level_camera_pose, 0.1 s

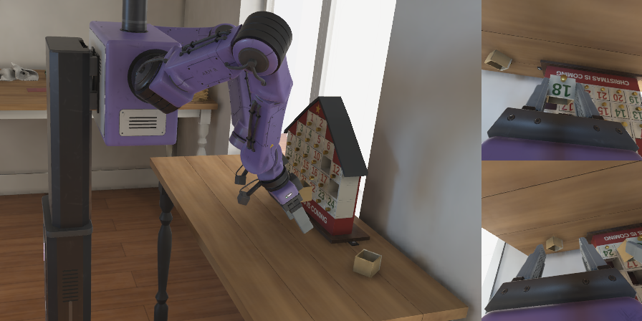R 195 590 1295, 53 82 20, -35 0 94, 66. L 187 592 1487, 63 75 21, -31 -1 95, 49. Base. Camera 1505, 3 33 94, 100 -9 0
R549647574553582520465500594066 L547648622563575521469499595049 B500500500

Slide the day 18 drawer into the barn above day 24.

L560644620554582520465500594039
